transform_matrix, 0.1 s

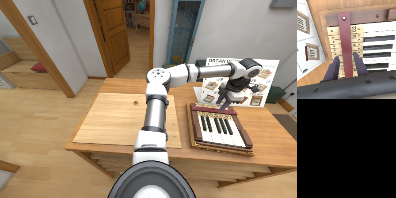R 667 -362 1014, 0 1 -100, -100 -6 0, 36. Base. Camera 251 5 1460, 70 5 -71, 7 -100 0
matrix: 0.065 -0.998 0.005 0.667 -0.998 -0.065 0.007 -0.362 -0.006 -0.005 -1.000 1.014; gripper: 0.036
base: 0.000 0.000 0.000

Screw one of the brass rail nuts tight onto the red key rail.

matrix: 0.362 -0.932 0.004 0.676 -0.932 -0.362 -0.001 -0.307 0.002 -0.004 -1.000 1.018
